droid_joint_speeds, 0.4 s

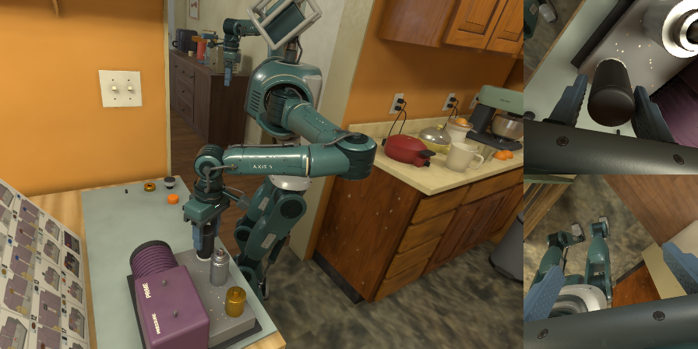R joints -1 123 35 136 -44 86 -125, 252 -244 345, 0 0 -100, 0 -100 0, 110. L joints 92 118 -102 120 84 -81 152, 221 518 117, 0 0 -100, 52 86 0, 50. Torso joints 466. Base. Camera 157 1067 604, -8 -88 -47, -99 1 13

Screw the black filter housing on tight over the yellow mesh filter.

[0.01, 0.00, 0.01, -0.01, 0.01, 0.02, -0.01, 0.00, 0.02, 0.01, 0.01, 0.00, 0.01, -0.03, 0.11, 0.71, -0.006, 0.000, 0.000, 0.000]
